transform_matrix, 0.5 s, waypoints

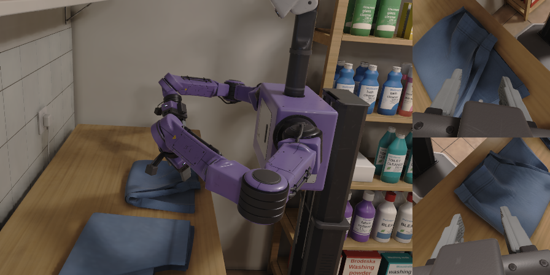R 404 -185 992, -21 61 -76, 58 71 40, 57. L 387 106 992, -14 -63 -76, -66 63 -40, 58. Base. Camera 362 1209 1492, -4 -94 -34, -100 2 8
right matrix: -0.788 0.578 -0.212 0.404 0.357 0.709 0.608 -0.185 0.502 0.403 -0.765 0.992; gripper: 0.057
left matrix: -0.734 -0.665 -0.137 0.387 -0.453 0.630 -0.631 0.106 0.506 -0.401 -0.764 0.992; gripper: 0.058
base: 0.000 0.000 0.000

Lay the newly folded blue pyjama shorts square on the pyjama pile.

right matrix: -0.576 0.813 -0.085 0.423 0.701 0.545 0.459 -0.186 0.419 0.205 -0.885 1.010; gripper: 0.065
left matrix: -0.482 -0.876 -0.027 0.403 -0.769 0.438 -0.466 0.132 0.420 -0.204 -0.884 1.009; gripper: 0.064
